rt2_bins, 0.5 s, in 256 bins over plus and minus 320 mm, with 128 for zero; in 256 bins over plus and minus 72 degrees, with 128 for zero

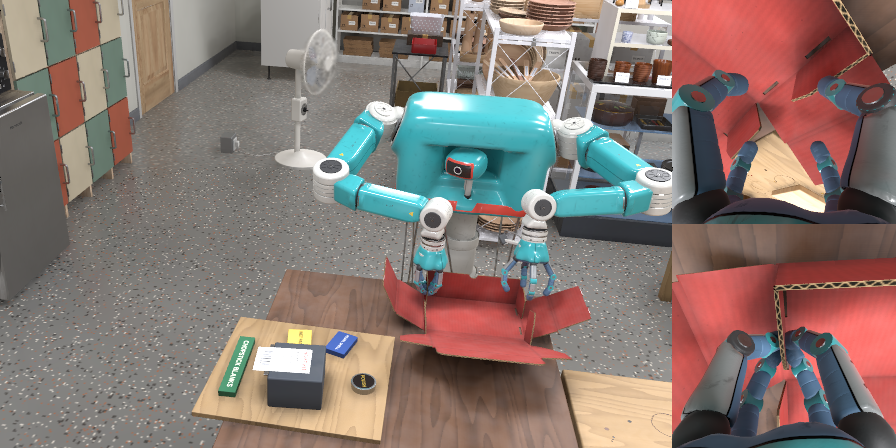R 434 -99 55, 0 0 -100, 72 69 0, 1, tips 0 -7 122, 7 0 122, 0 8 123, -7 0 122. L 448 141 96, 22 1 -97, -97 -2 -22, 77, tips 0 45 122, 46 0 123, 0 -46 123, -47 0 123. Base. Camera 1880 -166 940, -89 -11 -45, -14 99 4

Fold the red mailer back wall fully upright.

0 131 128 136 128 128 134 234 128 117 135 142 128 139 128 143 140 115 128 138 128 128 128 127 128 129 90 128 129 129 128 128 128 128 128 128 128 128 128 128 128 128
